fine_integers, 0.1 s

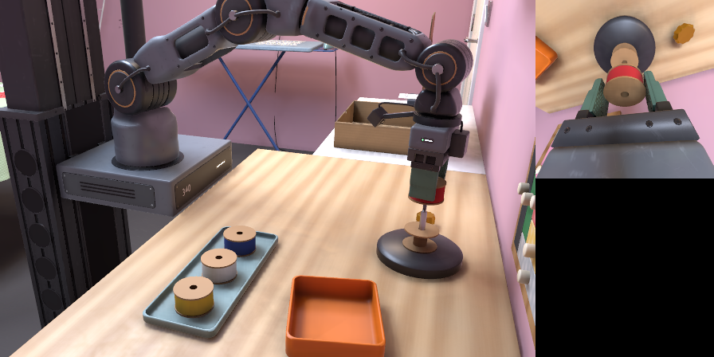R 658 -113 133, 0 0 -100, 19 98 0, 55. Base. Camera 657 -873 426, -31 88 -37, 94 34 0
65831,-11312,13310,-3021,-31221,-17,5470,0,0,0

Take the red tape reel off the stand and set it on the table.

64040,-10148,14501,-3004,-31199,-20,5208,-1,0,4
